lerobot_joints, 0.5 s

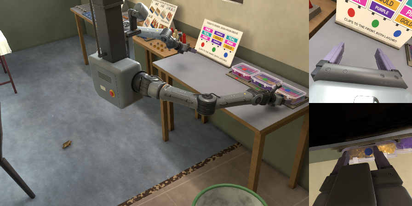R joints 70 79 -75 63 -16 4 -93, 650 -739 833, 90 -18 -39, 20 98 0, 72. L joints 112 18 -106 89 -57 -33 -20, 704 45 915, 85 -5 -52, 0 -100 9, 90. Torso joints 159. Base. Camera -933 -1406 1857, 55 64 -54, 73 -68 -6
{"right_j1.pos": 69.8, "right_j2.pos": 79.0, "right_j3.pos": -75.4, "right_j4.pos": 63.2, "right_j5.pos": -16.4, "right_j6.pos": 4.2, "right_j7.pos": -92.6, "right_grip.pos": 76, "left_j1.pos": 112.0, "left_j2.pos": 17.9, "left_j3.pos": -106.0, "left_j4.pos": 88.6, "left_j5.pos": -57.3, "left_j6.pos": -32.7, "left_j7.pos": -20.4, "left_grip.pos": 95, "t1.pos": 159.4, "forward.pos": 0.0, "left.pos": 0.0, "turn_left.pos": 0.0}

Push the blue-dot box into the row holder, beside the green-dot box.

{"right_j1.pos": 70.0, "right_j2.pos": 76.9, "right_j3.pos": -75.2, "right_j4.pos": 60.2, "right_j5.pos": -15.8, "right_j6.pos": 5.0, "right_j7.pos": -93.3, "right_grip.pos": 76, "left_j1.pos": 112.0, "left_j2.pos": 17.9, "left_j3.pos": -106.0, "left_j4.pos": 88.5, "left_j5.pos": -57.3, "left_j6.pos": -32.6, "left_j7.pos": -20.4, "left_grip.pos": 95, "t1.pos": 159.4, "forward.pos": 0.0, "left.pos": 0.0, "turn_left.pos": 0.0}
